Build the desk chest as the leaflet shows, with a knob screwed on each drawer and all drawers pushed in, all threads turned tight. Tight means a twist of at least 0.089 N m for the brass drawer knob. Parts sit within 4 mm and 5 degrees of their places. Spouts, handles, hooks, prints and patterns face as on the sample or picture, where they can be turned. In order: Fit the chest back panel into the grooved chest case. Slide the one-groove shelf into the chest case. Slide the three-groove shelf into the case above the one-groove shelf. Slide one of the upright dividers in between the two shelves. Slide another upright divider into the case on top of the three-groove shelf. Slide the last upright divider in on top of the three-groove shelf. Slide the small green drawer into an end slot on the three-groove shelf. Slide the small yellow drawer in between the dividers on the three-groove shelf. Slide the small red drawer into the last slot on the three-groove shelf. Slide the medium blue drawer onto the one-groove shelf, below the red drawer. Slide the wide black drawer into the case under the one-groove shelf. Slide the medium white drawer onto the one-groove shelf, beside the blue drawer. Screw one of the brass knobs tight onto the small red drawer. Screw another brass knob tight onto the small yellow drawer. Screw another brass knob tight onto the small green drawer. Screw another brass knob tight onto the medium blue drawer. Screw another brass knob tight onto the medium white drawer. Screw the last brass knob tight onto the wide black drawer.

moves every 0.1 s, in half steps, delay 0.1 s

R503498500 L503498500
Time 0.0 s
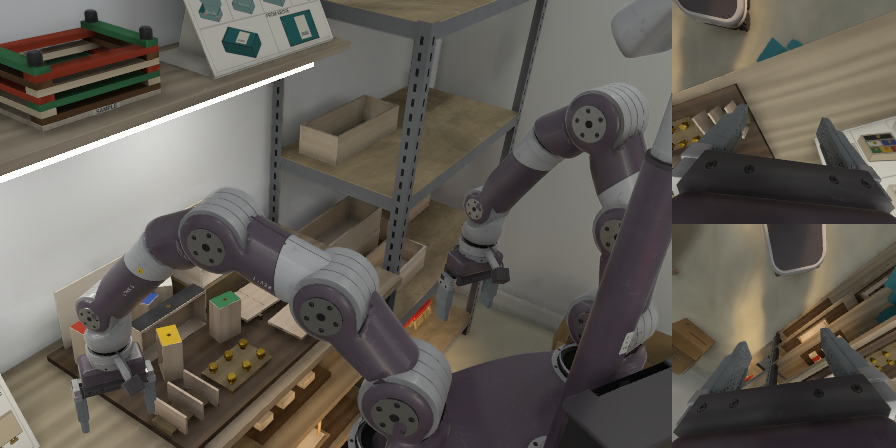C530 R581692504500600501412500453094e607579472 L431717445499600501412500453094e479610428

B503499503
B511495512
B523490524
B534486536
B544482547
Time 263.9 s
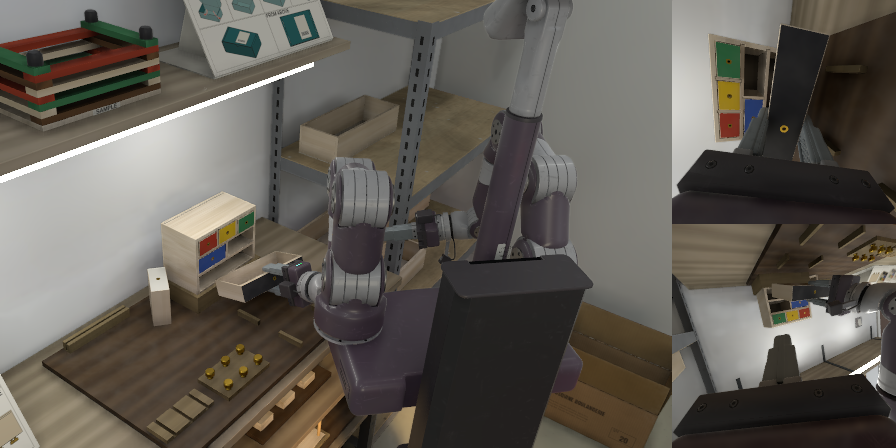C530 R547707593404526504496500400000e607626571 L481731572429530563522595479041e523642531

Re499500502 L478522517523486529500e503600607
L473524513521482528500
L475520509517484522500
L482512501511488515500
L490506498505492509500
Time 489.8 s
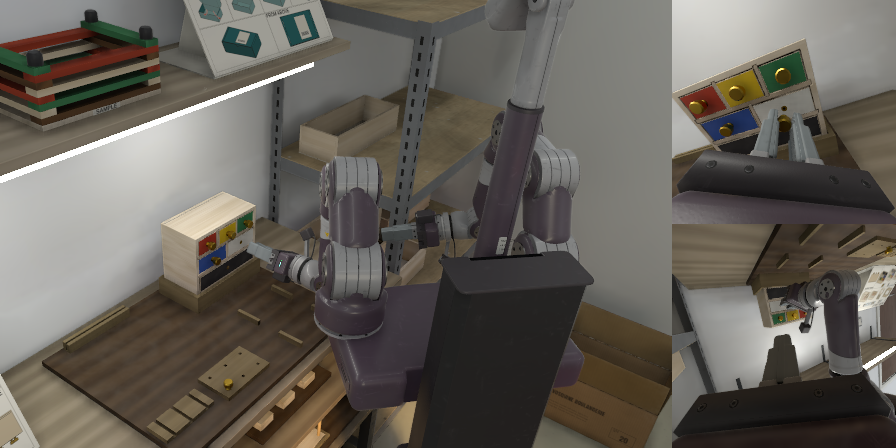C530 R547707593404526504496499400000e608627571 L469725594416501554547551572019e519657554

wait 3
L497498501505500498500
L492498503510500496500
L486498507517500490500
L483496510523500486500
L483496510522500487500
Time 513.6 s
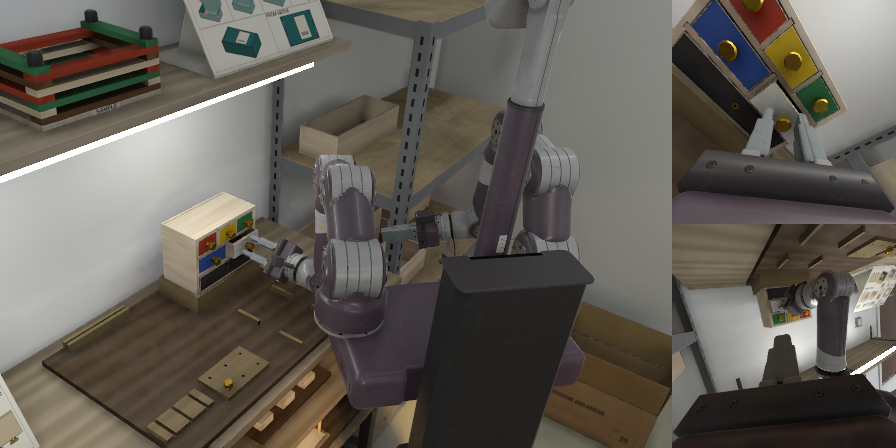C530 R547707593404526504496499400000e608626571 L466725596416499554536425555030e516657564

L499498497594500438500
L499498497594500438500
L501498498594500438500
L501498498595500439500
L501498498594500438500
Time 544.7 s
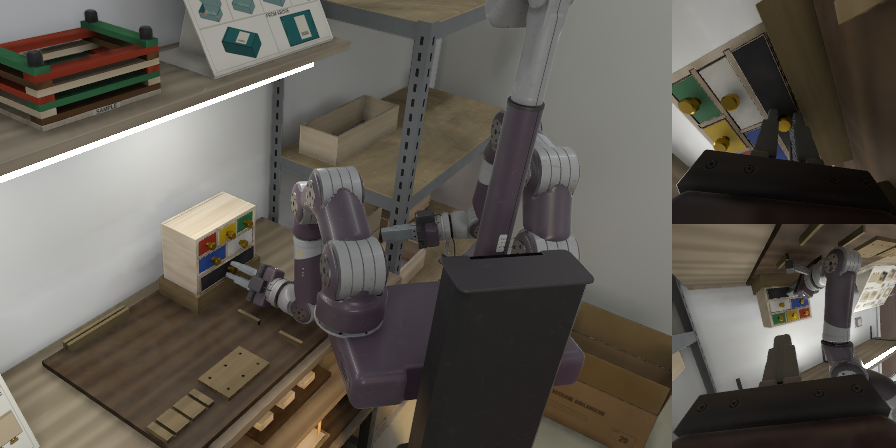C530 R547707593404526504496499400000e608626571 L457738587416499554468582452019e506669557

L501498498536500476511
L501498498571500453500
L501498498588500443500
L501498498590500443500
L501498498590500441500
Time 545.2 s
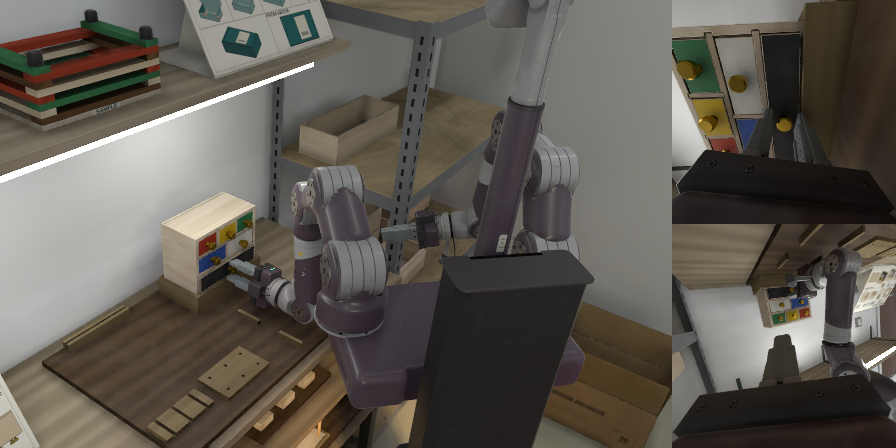C530 R547707593404526504496499400000e607626571 L457738587416500554492599489030e506669556

L501498498590500441500
L501498498590500441500
L501498498588500441500
L501498498588500441500
L501498498578498450486
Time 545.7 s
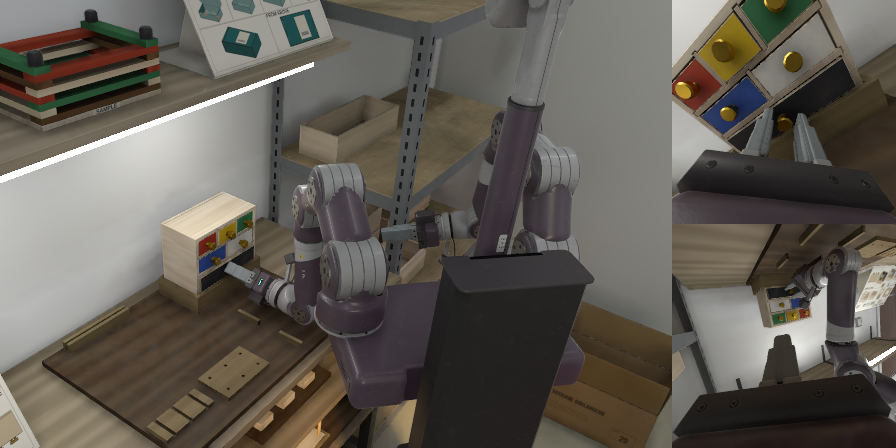C530 R547707593404526504496499400000e607626571 L457738587416500555540568562030e506669554

L501498498518498488500
L500496500453500531500
L501496498418502553500
L501498498410500559500
L501498498412500559500
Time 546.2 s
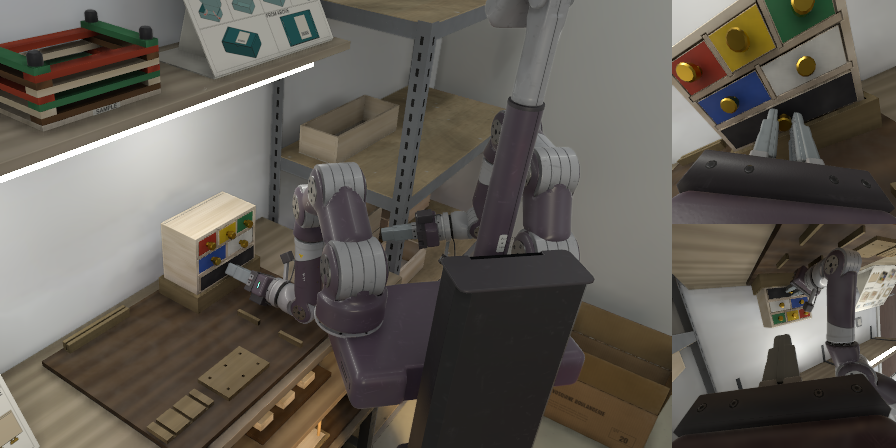C530 R547707593404526504496499400000e607626571 L457738587416500554540568562019e507669553

L501498498412502559500
L501498498412502559500
L501498498412500559500
L501498498410500559500
L501498498418500553500e496498516
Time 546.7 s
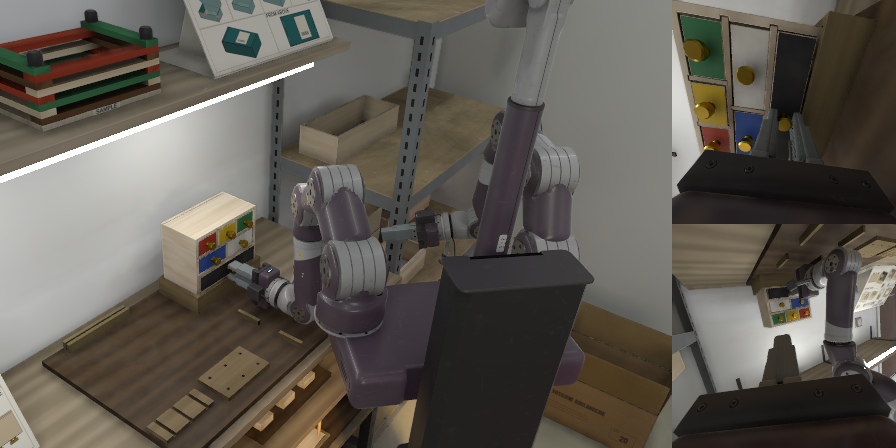C530 R547707593404526504496499400000e608626571 L457738587416499555492599489019e506669556

L501498498447500535500
L501498498479500515500
hold
hold
L501498498536500476511
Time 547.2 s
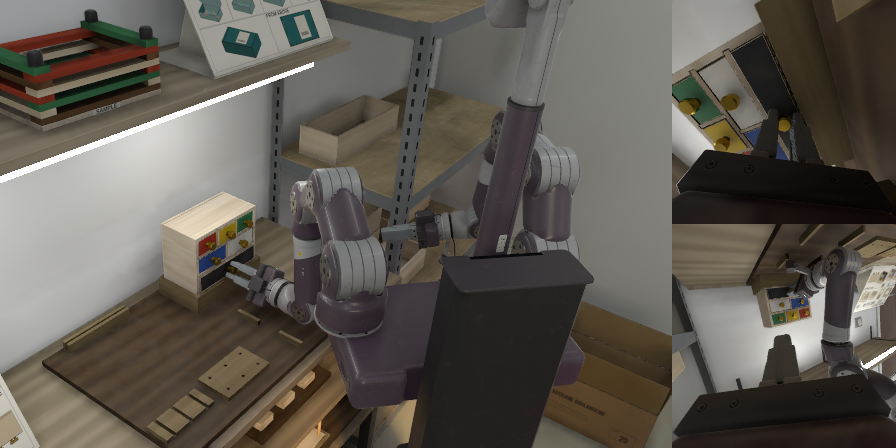C530 R547707593404526504496499400000e608626571 L457738587416499555468581452019e505669558

L501498498571500451500
L501498498588500441500
L501498498590498441500
L501498498590498441500
L501498498590500441500
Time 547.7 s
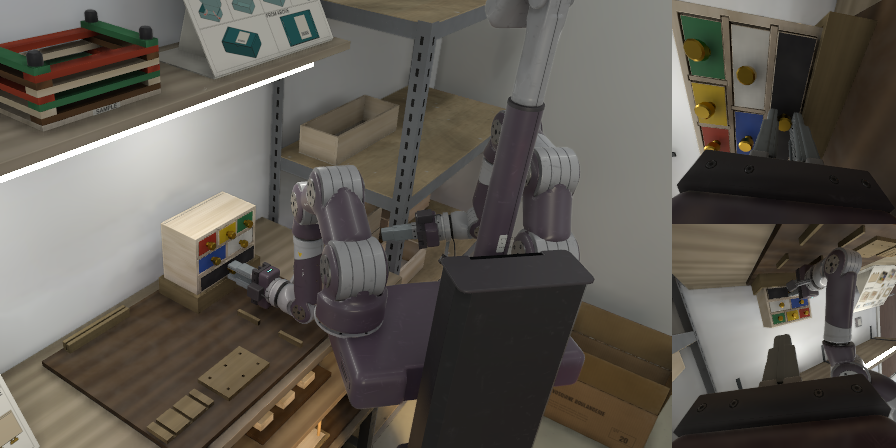C530 R547707593404526504496499400000e607626571 L457738587416500554503600505019e506669556

L501498498590500443500
L501498498588500441500
L501498498588500441500
L501498498578500450486
L501500498517500490500
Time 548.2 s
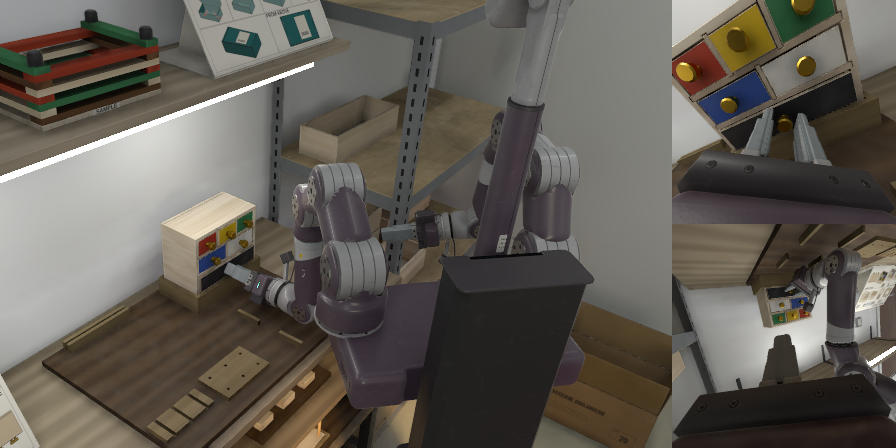C530 R547707593404526504496499400000e607626571 L457738587416500555546552572030e506669553

L501498498453500531500
L501498498418500553500
L501498498410500559500
L501498498410500559500
L501498498412500559500
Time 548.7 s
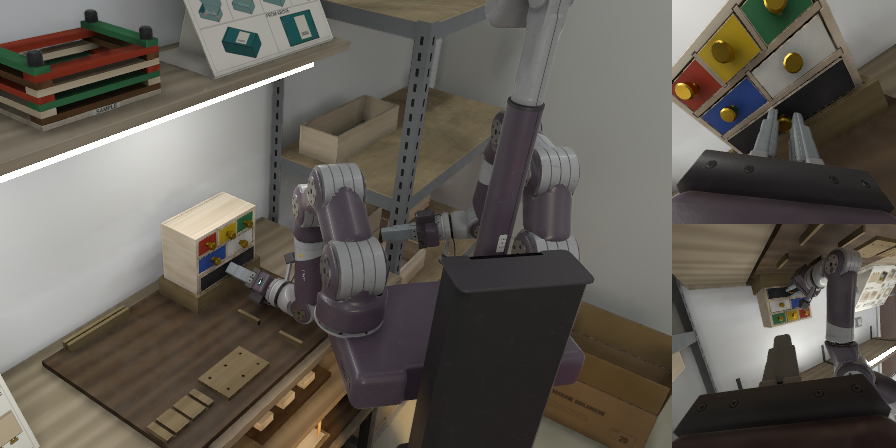C530 R547707593404526504496499400000e608626571 L457738587416500554532580550019e506669554

L501498496412500559500
L501498498410500559500
L499498497410500559500
L499498497416500555500
L501498496447500535500
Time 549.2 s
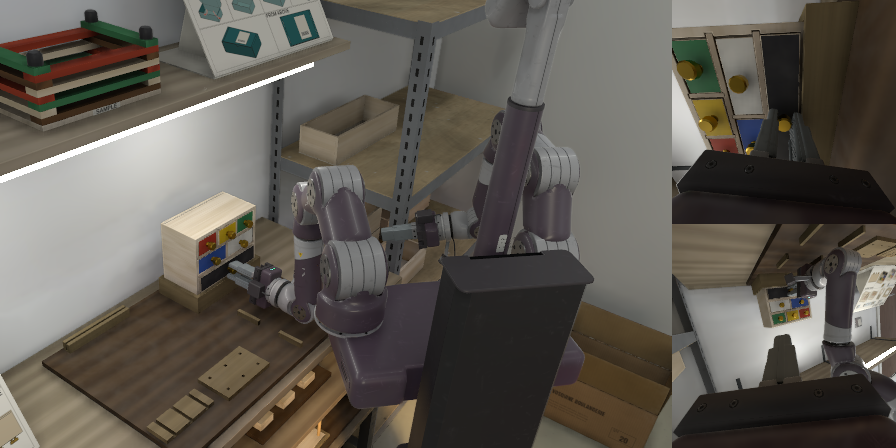C530 R547707593404526504496499400000e608626571 L457738587416500555482595473019e506669556

L501498496480500513500
hold
hold
L499498497538498476511
L499498497572498454500
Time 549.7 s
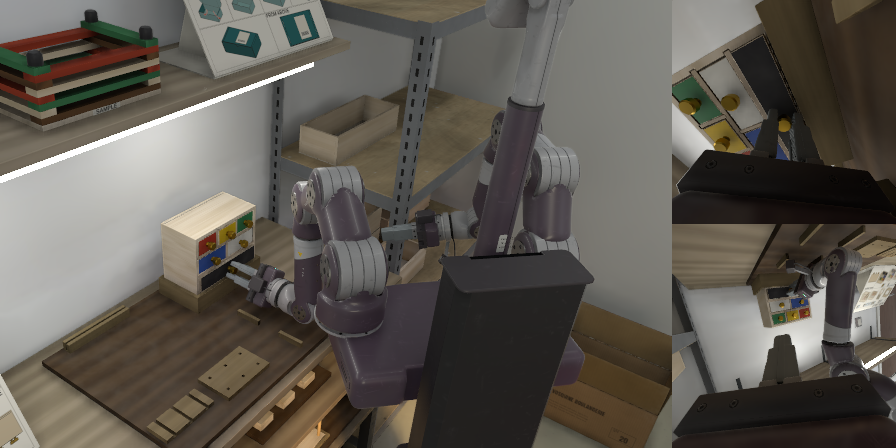C530 R547707593404526504496499400000e608626571 L457738587416500555468582452019e505669557

L501496498588500443500
L501498498588500443500
L500498500588500441500
L501498498590500441500e501500498
L503498499590500441500
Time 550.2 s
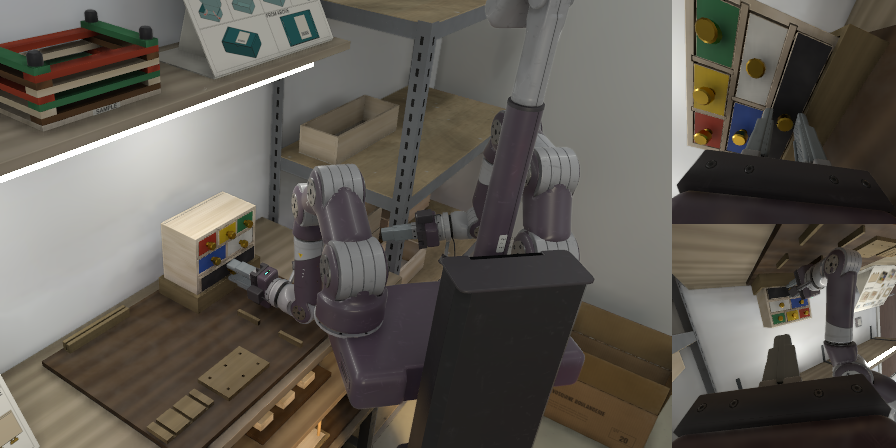C530 R547707593404526504496499400000e607626571 L457738587416500554513597521030e506669555

L503500499590500441500
L500498500590500441500
L501498498577498449486
L501498498518500488500
L501498498453500531500
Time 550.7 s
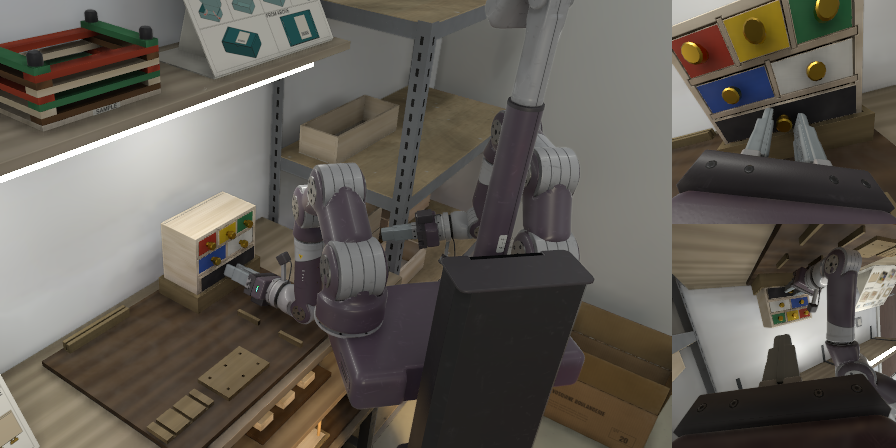C530 R547707593404526504496499400000e608626571 L457738587416500554550538577019e507669553

L501498498418500555500
L501498498412500559500
L501496498412500559500
L501496498410500559500
L501498498410500559500
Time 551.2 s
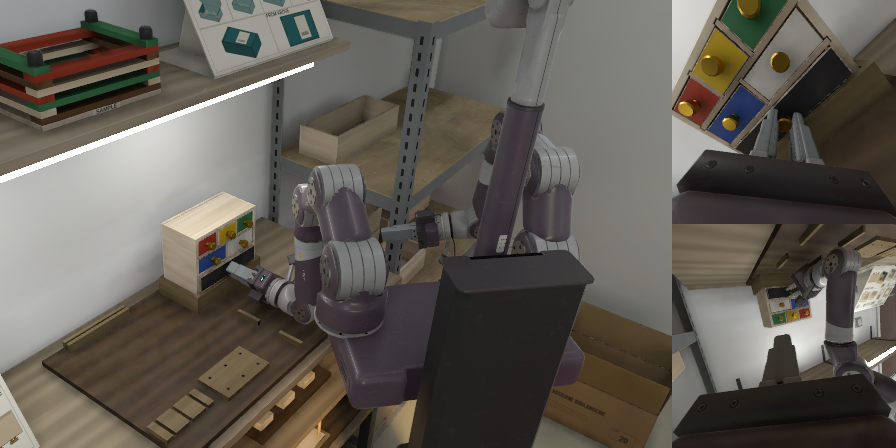C530 R547707593404526504496499400000e608626571 L457738587416499554523590536019e506669555

L501498498412500557500
L501498498412500557500
L501498498416502555500
L501498498445502536500
L501498498479500515500
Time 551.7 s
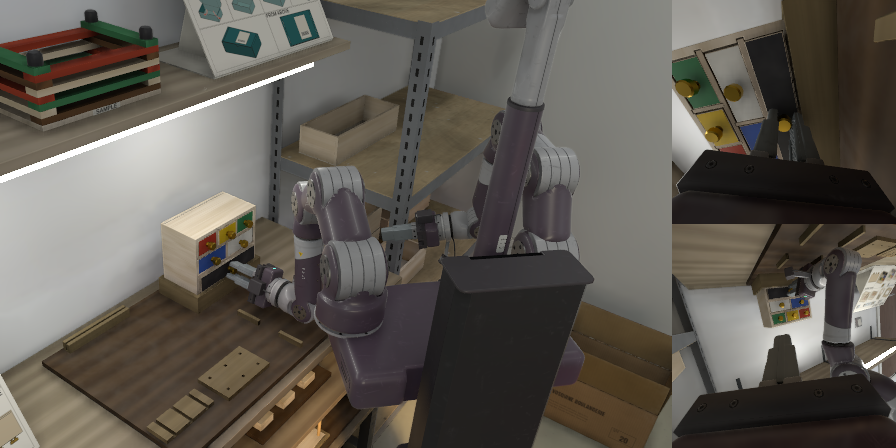C530 R547707593404526504496499400000e608626571 L457738587416500554474588460019e506669557

hold
hold
L501498498536500476511
L501498498572500454500
L501496498588500443500
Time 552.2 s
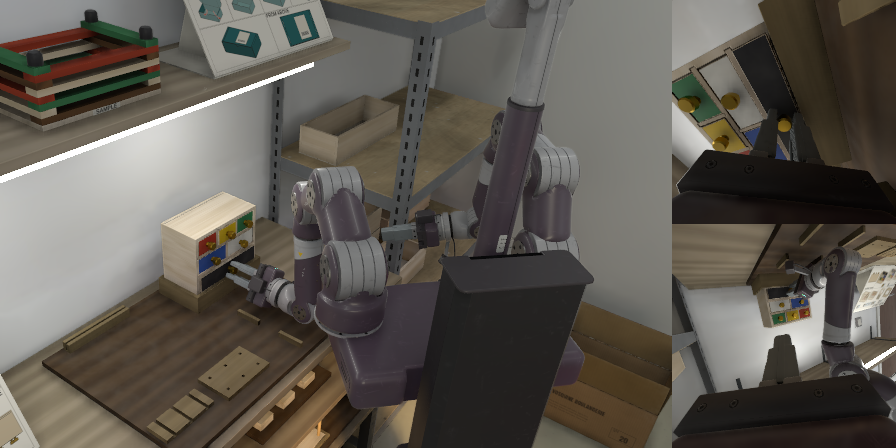C530 R547707593404526504496499400000e608626571 L457738587416500554473587459031e506669557

L501498498590500441500
L501498498590500441500
L501498498590500441500
L501498498588500441500
L501498498588500441500
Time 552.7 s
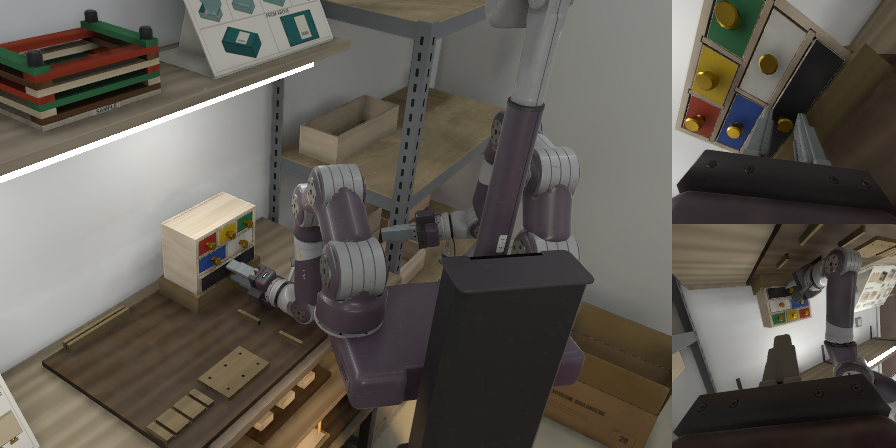C530 R547707593404526504496499400000e608626571 L457738587416499555523590537030e506669554

L501498498588500441500e501500498
L501498498578498450486
L501498498518498488500
L501498498453500531500
L501498498418502555500
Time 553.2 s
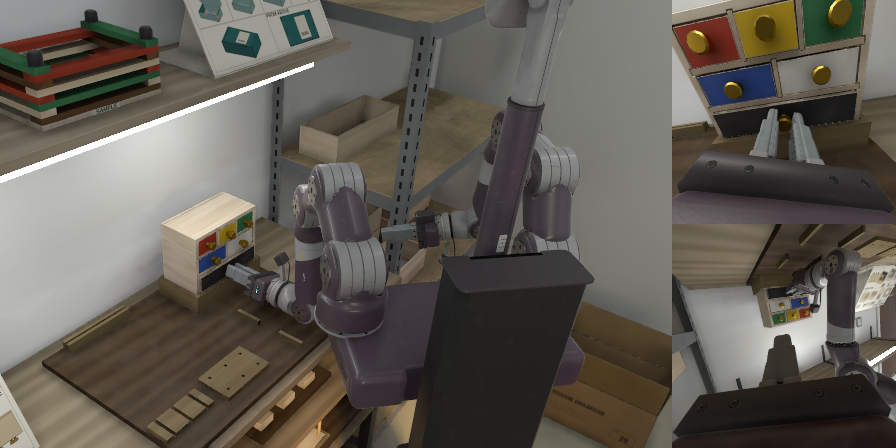C530 R547707593404526504496499400000e608626571 L457738587416500554550539577019e507669553

L501498498411500561500
L501498498412500559500
L501498498412500557500
L501498498412500557500
L501496498410500559500
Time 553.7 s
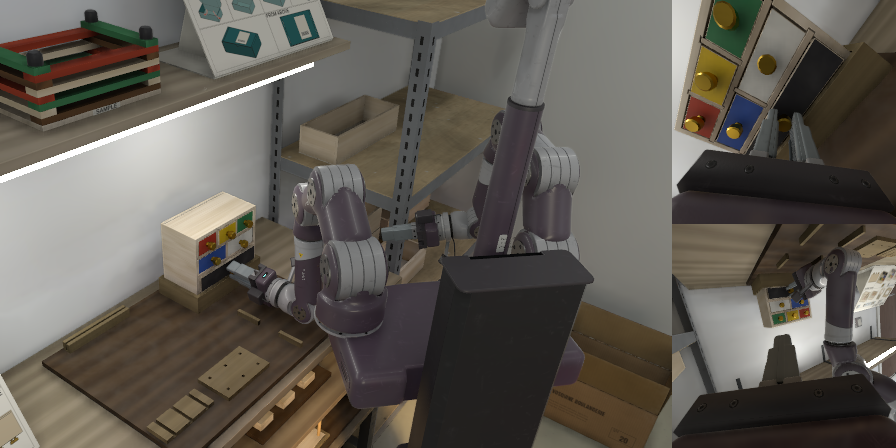C530 R547707593404526504496499400000e607626571 L457738587416500554513597521019e506669555

L501496498410500559500
L501498498418502555500
L501498498447502535500
L501498498480500513500
hold
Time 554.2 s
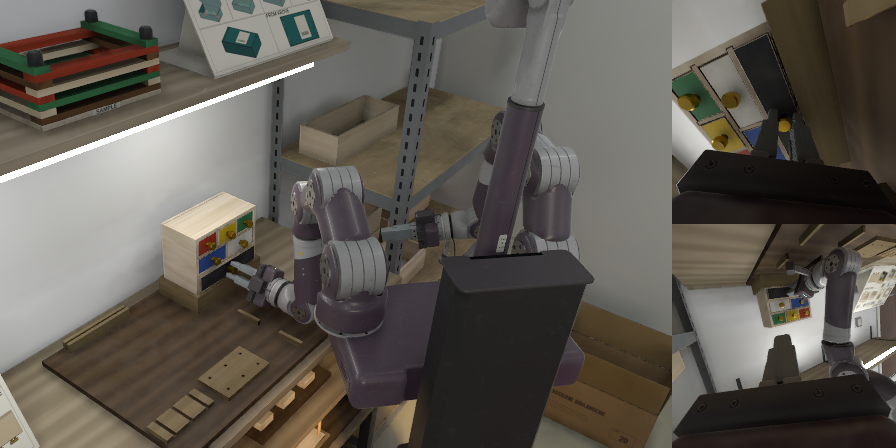C530 R547707593404526504496499400000e607626571 L457738587416500555469583453019e505669557

hold
L501498498538500476511
L501498498572500454500
L501498498588500443500
L501498498590500441500
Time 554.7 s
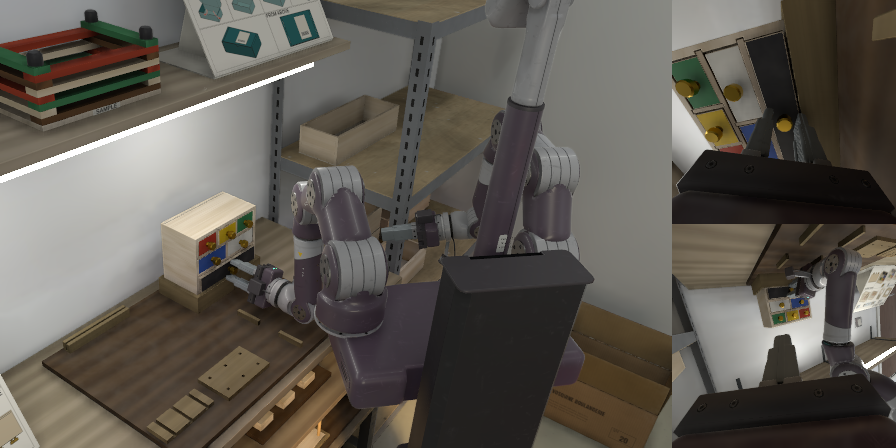C530 R547707593404526504496499400000e607626571 L457738587416500555482595474030e506669556

L501498498590498441500
L501498498588498441500
L501498498588500443500
L501498498590500443500
L501496498590500441500
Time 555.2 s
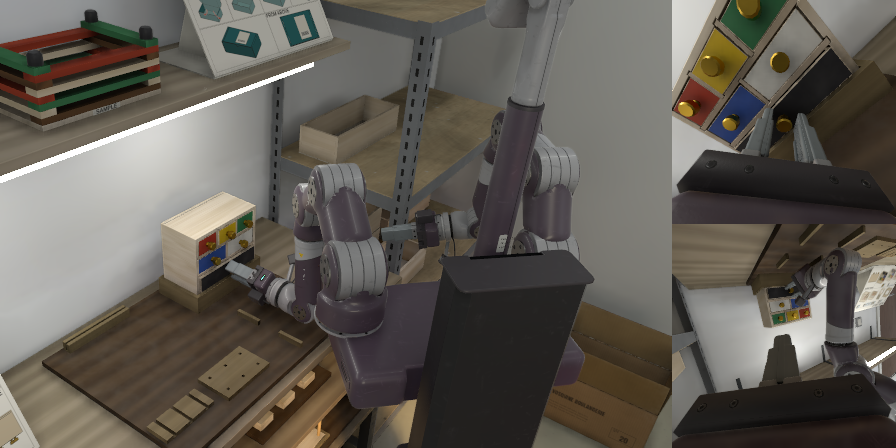C530 R547707593404526504496499400000e608626571 L457738587416500554532581550030e506669554

L501498498577500449486
L501498498518500488500
L501498498453500531500
L501498498418500553500e496500516
L501498498411500561500
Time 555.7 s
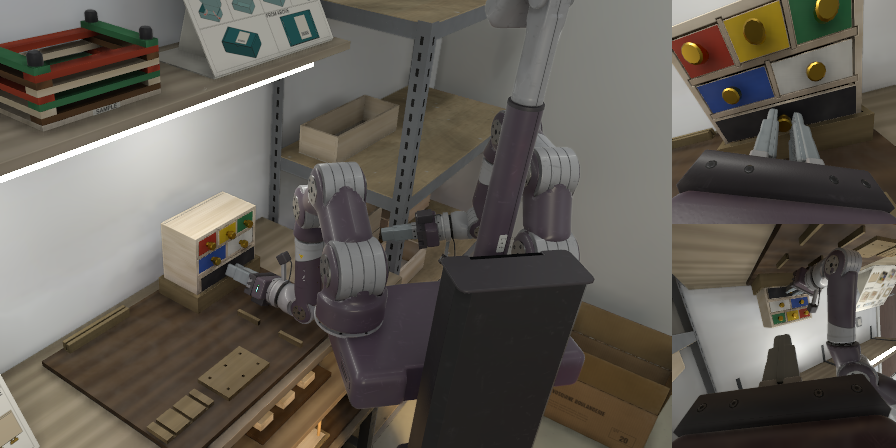C530 R547707593404526504496499400000e608626571 L457738587416500555546552572019e507669553

L501498498411500561500
L499498497412500559500
L499498497412500557500
L501498496410500557500
L501498496410500559500
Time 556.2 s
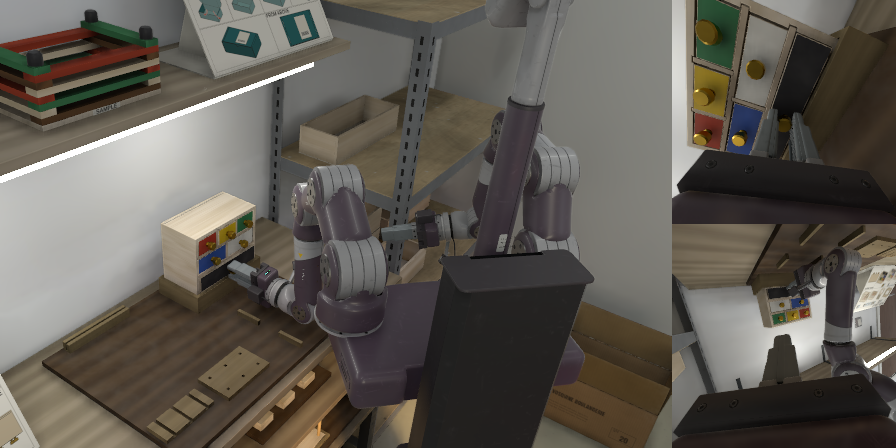C530 R547707593404526504496499400000e607626571 L457738587416499555503600505019e506669556

L499498497418500555500
L499498497446500537500
hold
hold
hold
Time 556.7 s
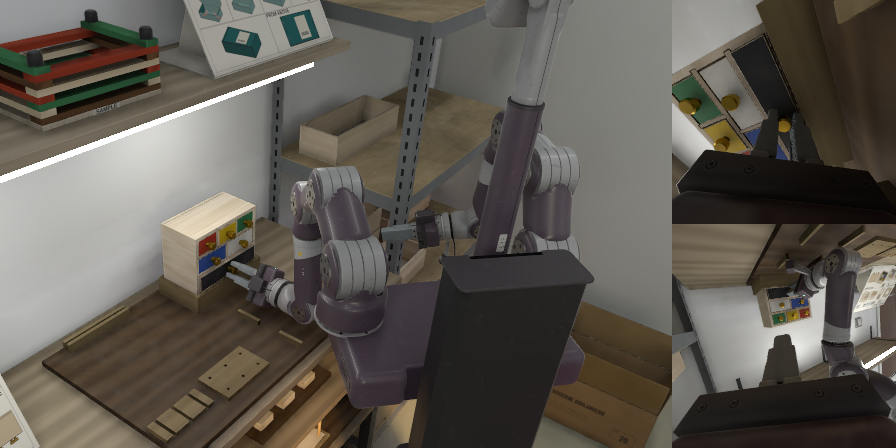C530 R547707593404526504496499400000e607626571 L457738587416499555468582452019e505669557

L501498498536498476511
L501498498571498453500
L501496498588500443500
L499496497590500441500
L501498498590500441500
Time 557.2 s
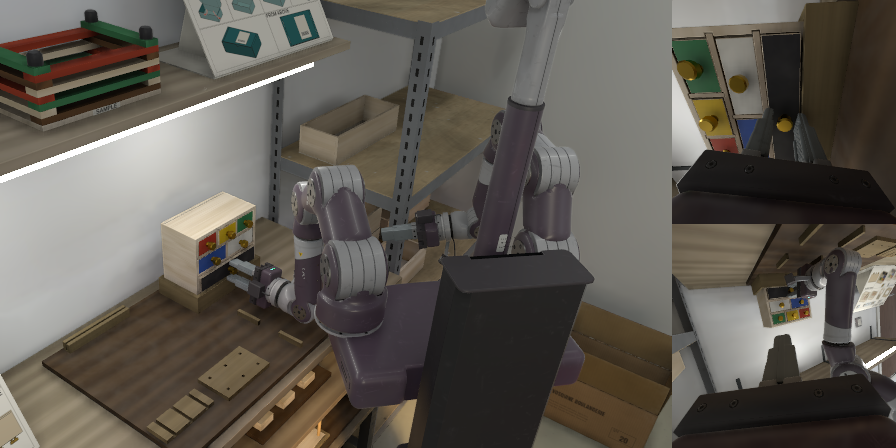C530 R547707593404526504496499400000e607626571 L457738587416500555492599489030e506669556

L501498498590498443500
L501500498590498441500
L501498498588500441500
L501498498590500441500
L501498498578500450486
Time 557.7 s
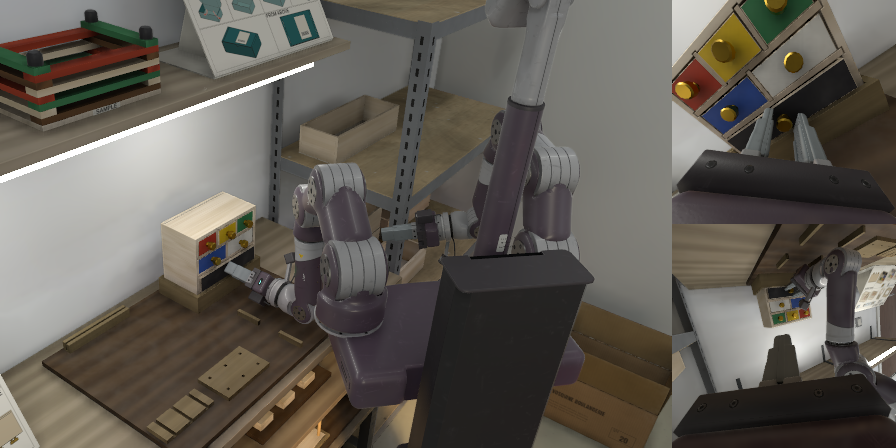C530 R547707593404526504496499400000e607626571 L457738587416500554540567562030e507669554

L501498498518500488500
L500498500453500531500
L501498498418500555500
L501498498412500559500e498502516
L501498498410500559500
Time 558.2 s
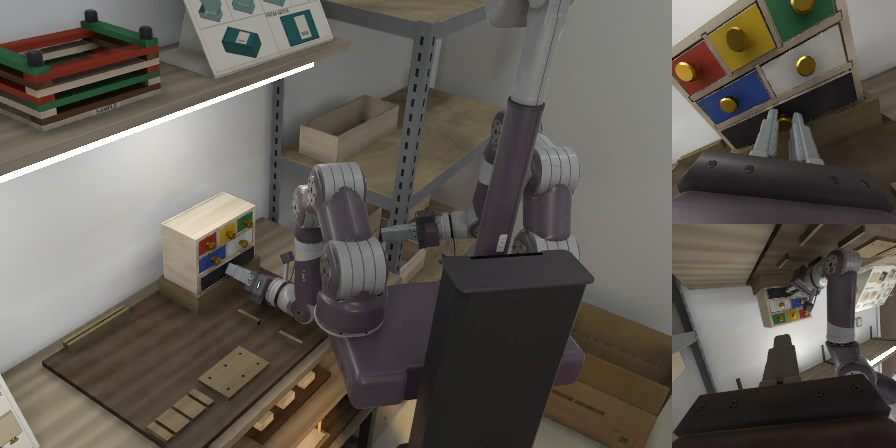C530 R547707593404526504496499400000e607626571 L457738587416500554540568562019e507669553

L501498498412500557500
L501498498410502559500
L501498498410500559500
L501498498412500559500
L501498498418500555500
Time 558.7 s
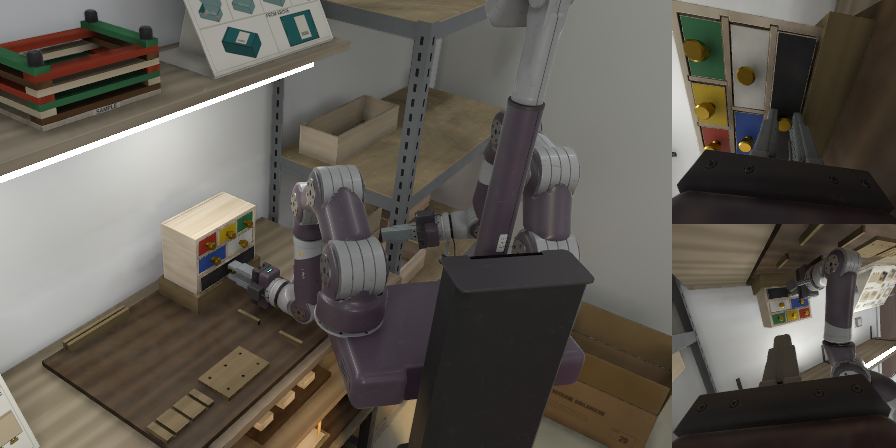C530 R547707593404526504496499400000e607626571 L457738587416499554492599489019e506669556

L501498498445500534500
hold
hold
L501498496500500500500
hold
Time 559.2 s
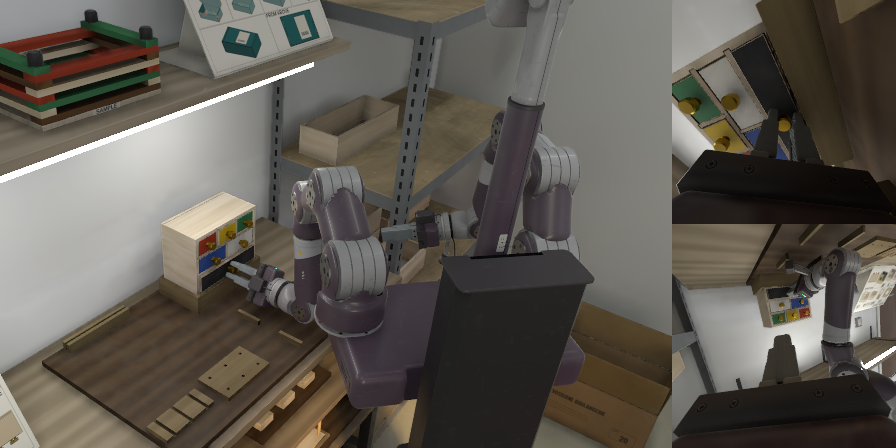C530 R547707593404526504496499400000e607626571 L457738587416500554469582452019e506669557

L501498498506500496511
L501498498536500476500
L501498498567500456500
L501498498587500444500
L501498498590500441500
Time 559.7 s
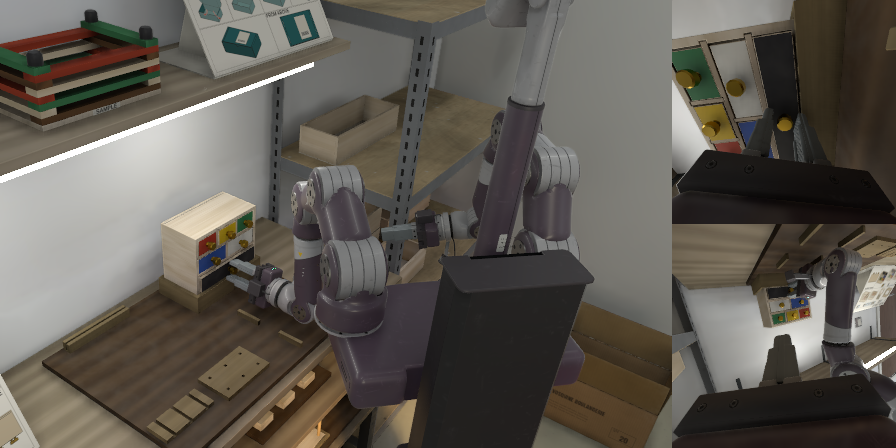C530 R547707593404526504496499400000e607626571 L457738587416500555487597481030e506669556

L500498500590500441500
L500498500588498441500
L501498498588498441500
L501498498590500443500
L501496498590500443500
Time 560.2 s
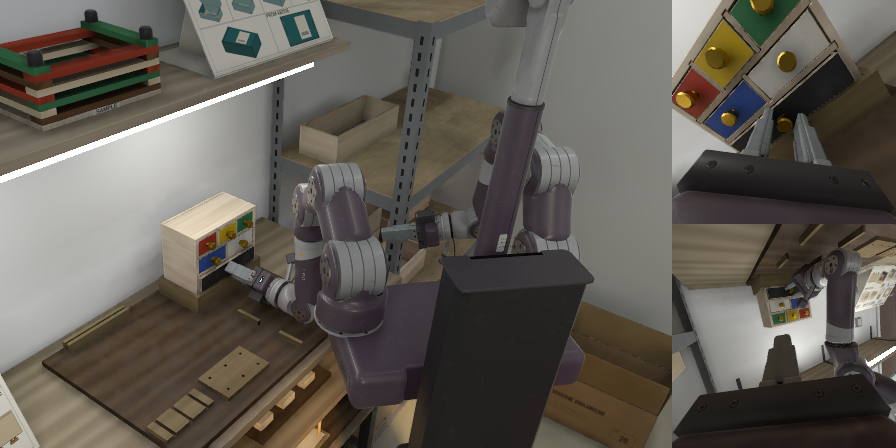C530 R547707593404526504496499400000e607626571 L457738587416500554536575556030e506669554

L501498498578500450486
L501498498518500488500
L501498498453500531500
L501498498418500553500
L501498498412500559500e496500516
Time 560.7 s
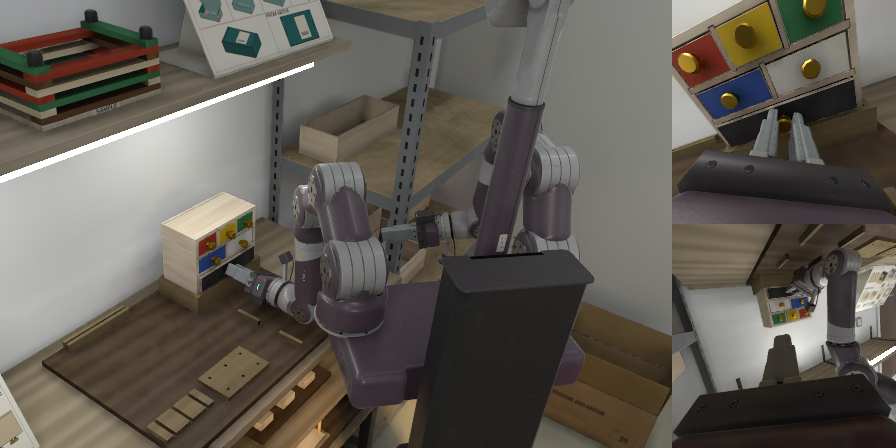C530 R547707593404526504496499400000e608626571 L457738587416499555543560567019e507669553

L501498498410500559500
L500498496410500559500
L500498496412500559500
L500498496412500559500
L499498497412498559500
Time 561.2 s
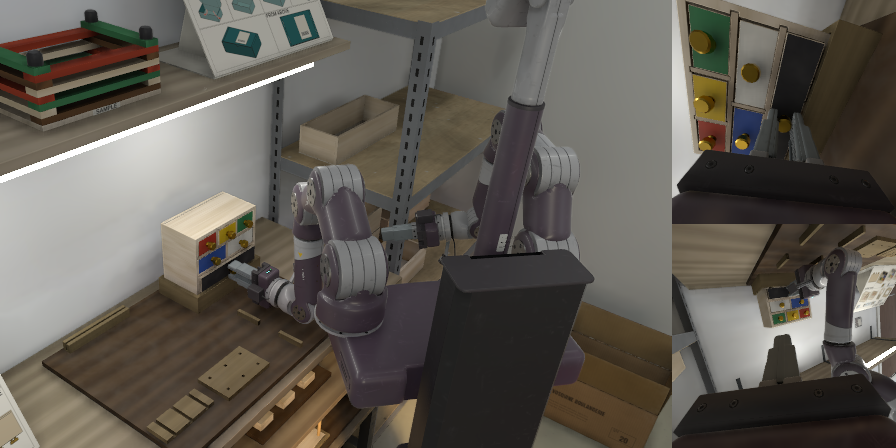C530 R548707593404526504496499400000e607626571 L457738587416500555497600497019e506669556

L499498497418500555500
L500498496447500535500
hold
L500498496497498503500
hold
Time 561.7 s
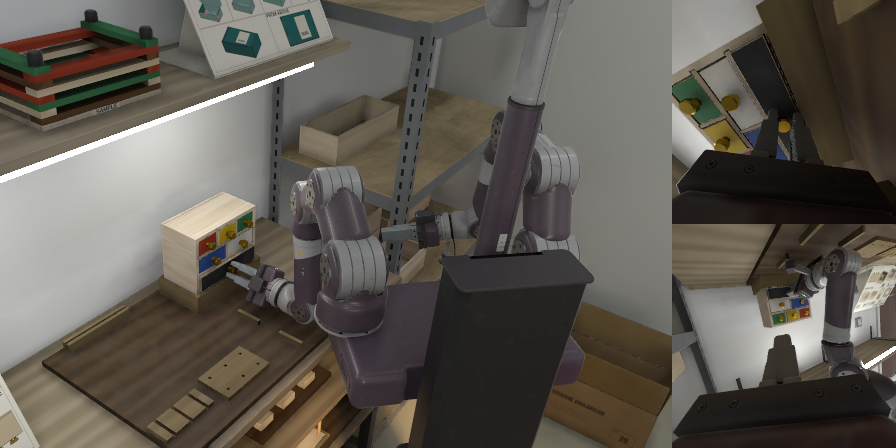C530 R547707593404526504496499400000e608626571 L457738587416500555468582452019e505669557

hold
L500498496538498476511
L500498496573498452500
L501498498588500441500
L502496501590500441500
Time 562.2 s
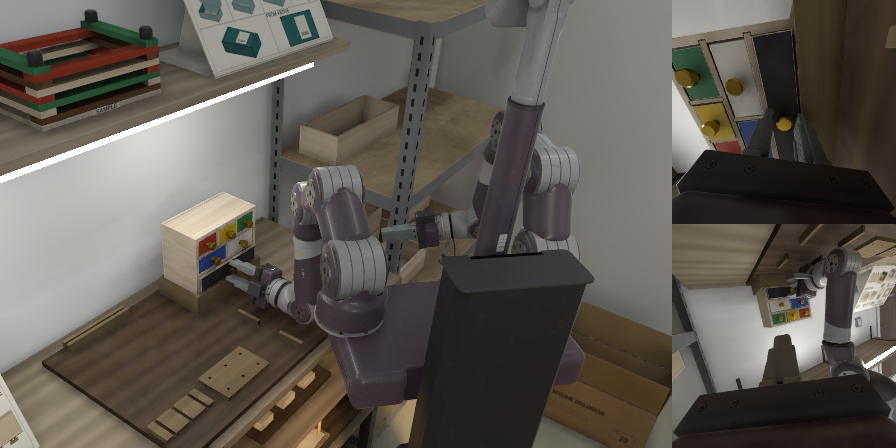C530 R547707592404526504496499400000e607626571 L457738587416500554488597481030e506669556

L500498500590500443500
L500498500590500443500
L501498498588500443500
L501498498588500441500
L501498498588500441500
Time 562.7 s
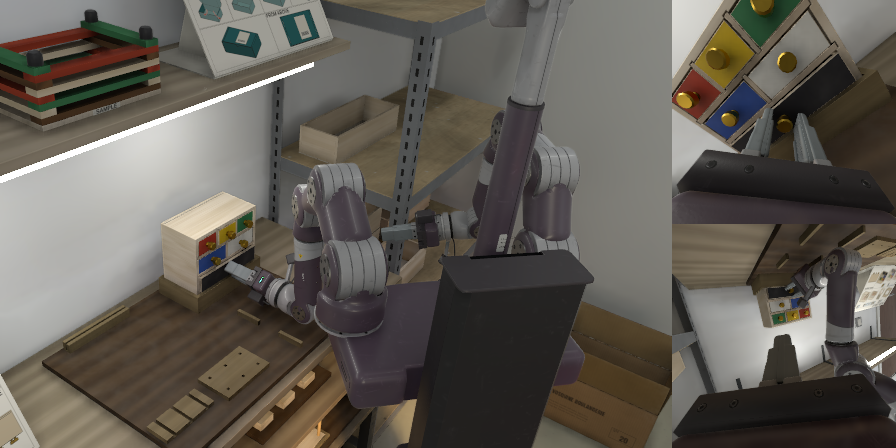C530 R547707593404526504496499400000e607626571 L457738587416499555536575556030e506669554

L501498498578500450486
L503498499518500488500
L501498498453500531500
L501498498418500553500
L501498498412500559500e498502516
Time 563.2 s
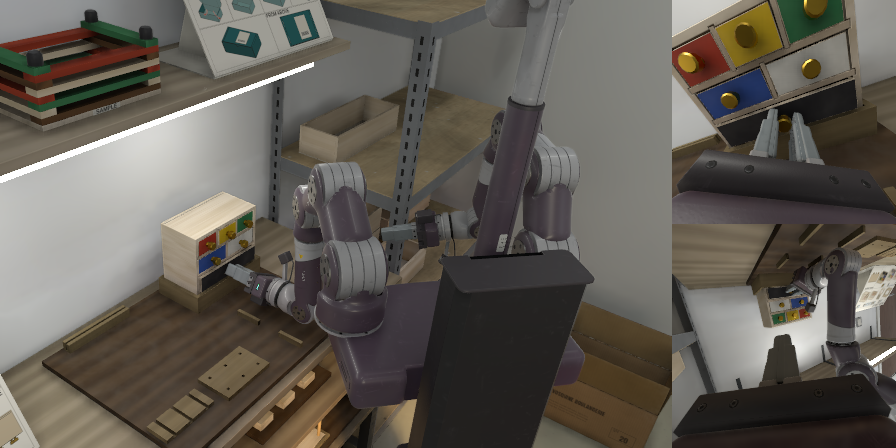C530 R547707593404526504496499400000e607626571 L457738587416500555543560567019e507669553

L501498498412500559500
L501498498410500559500
L501498498412500557500
L501498496412500557500
L501498496412500559500
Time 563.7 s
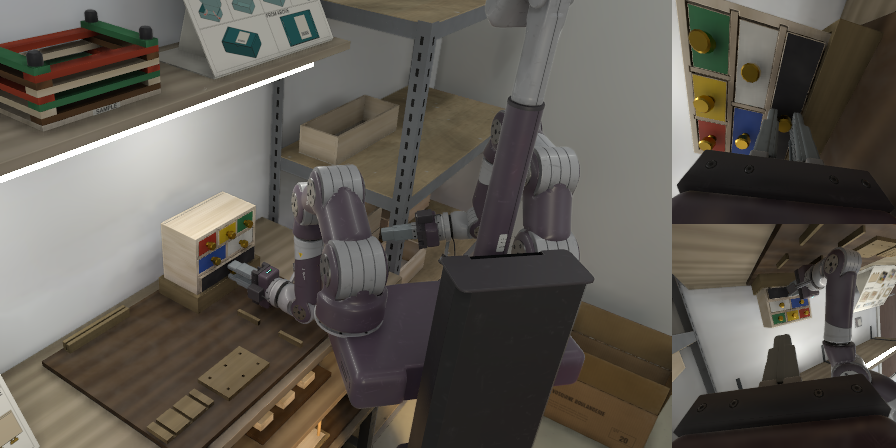C530 R547707593404526504496499400000e607626571 L457738587416500554498600497019e506669556

L499498497416500555500
L499498497447500535500
L499496497480500513500
hold
hold
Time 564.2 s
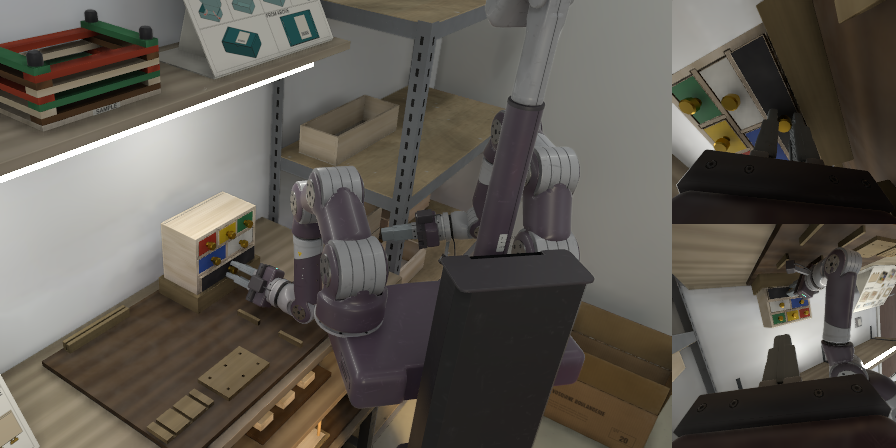C530 R547707593404526504496499400000e607626571 L457738587416500555468582452019e505669557

L501498498538498476511
L501498498572498454500
L501498498590498443500
L501498498590500441500
L501498498590500441500
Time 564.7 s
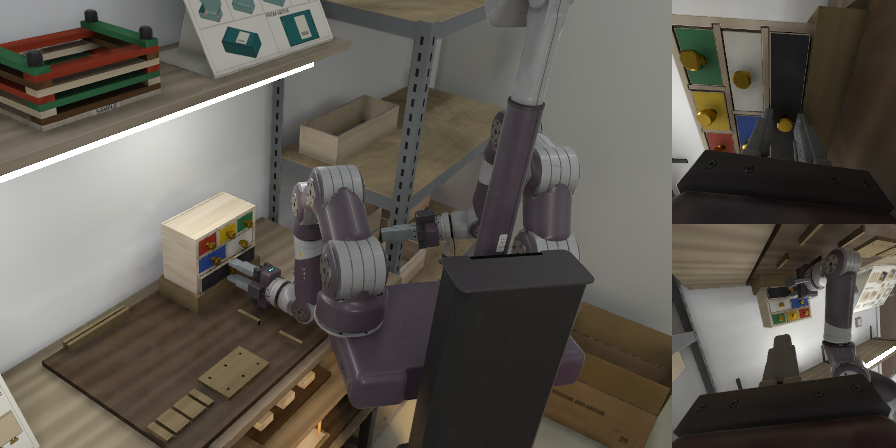C530 R547707593404526504496499400000e607626571 L457738587416499554498600497030e506669556

L501498498588500441500
L501498498590500441500
L501498498590500441500
L501498498590500443500
L501498498577500449486
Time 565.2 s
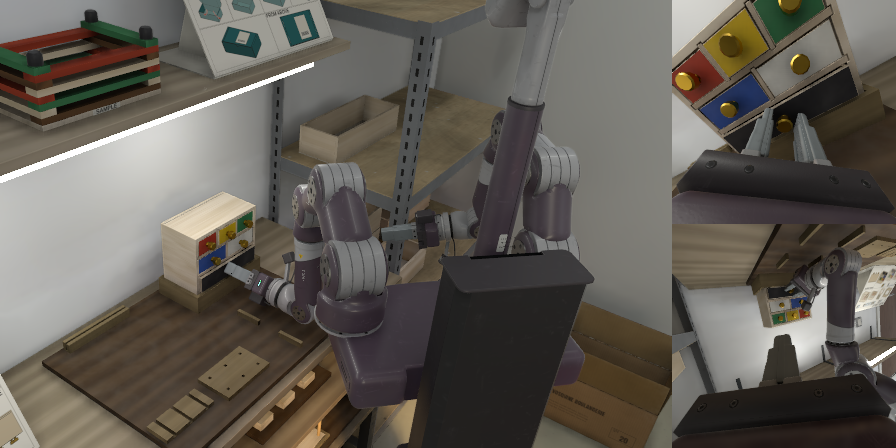C530 R547707593404526504496499400000e607626571 L457738587416499555543560567030e506669554

L501498498518500488500
L500498500453500531500
L501498498418500555500
L501498498410500559500
L501498498412500559500e495500517
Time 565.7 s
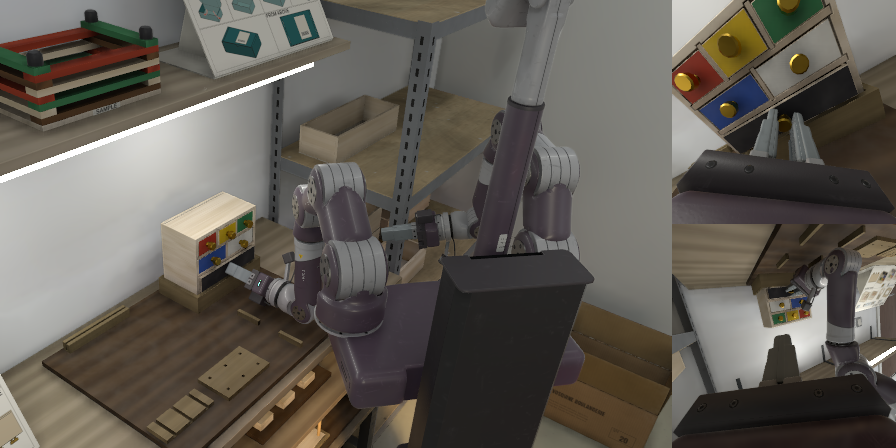C530 R547707593404526504496499400000e607626571 L457738587416500555536575556019e506669553

L501498498412500559500
L501498498412500559500
L501498498412500559500
L501498496410500559500
L501498496416500553500
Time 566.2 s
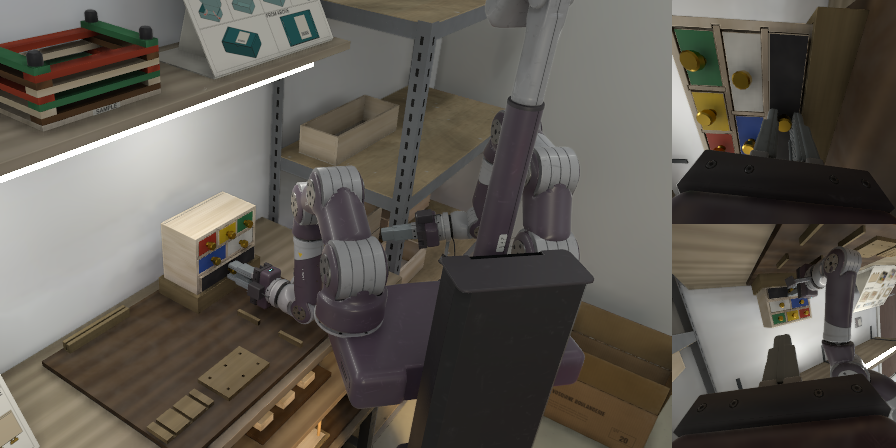C530 R547707593404526504496499400000e607626571 L457738587416499554487597481019e506669557

L501496498447500535500
L501498498480500513500
hold
hold
L501498498538500476511
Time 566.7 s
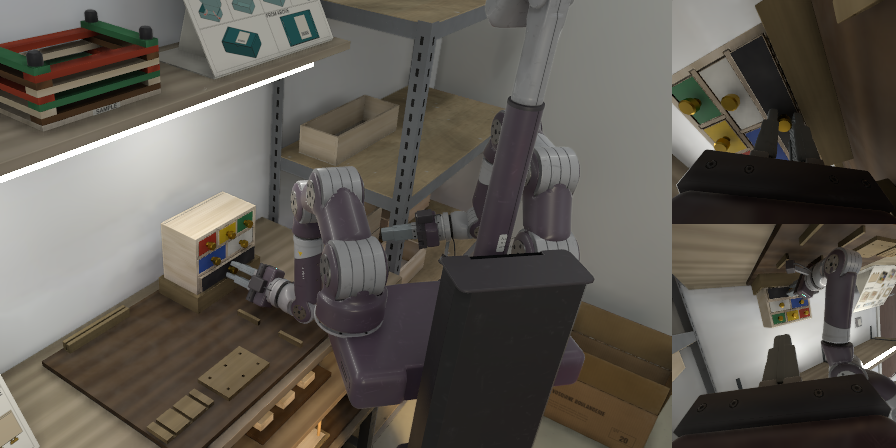C530 R547707593404526504496499400000e607626571 L457738587416500554468582451019e505669557

L501498498572500454500
L501498498588500443500
L501498498588500443500
L501498498590498441500
L501498498590498441500
